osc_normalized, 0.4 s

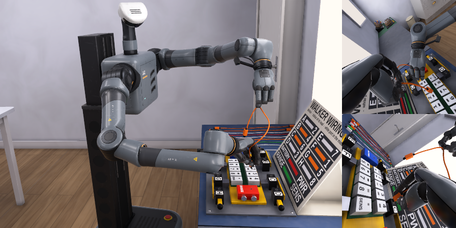R 590 -302 109, 42 25 -87, 32 86 40, 0, tips 8 44 121, 24 57 126, 6 54 124, -13 48 121. L 616 -218 288, -1 0 -100, -19 98 0, 0, tips 17 -39 108, 24 -50 109, 6 -45 64, -14 -42 56. Base. Camera 610 -1358 623, -26 92 -30, 97 26 -5

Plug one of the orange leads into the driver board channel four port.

[0.001, -0.005, -0.173, 0.000, 0.000, 0.000, 1.00, 0.000, 0.000, 0.000, 0.000, 0.000, 0.000, 0.000, 0.000, 0.000, 0.000, 0.000, 0.000, -0.002, -0.001, -0.172, 0.000, 0.000, 0.000, 1.00, 0.000, 0.000, 0.000, 0.000, 0.000, 0.000, 0.000, 0.000, 0.000, 0.000, 0.000, 0.000, 0.000, 0.000, 0.000]
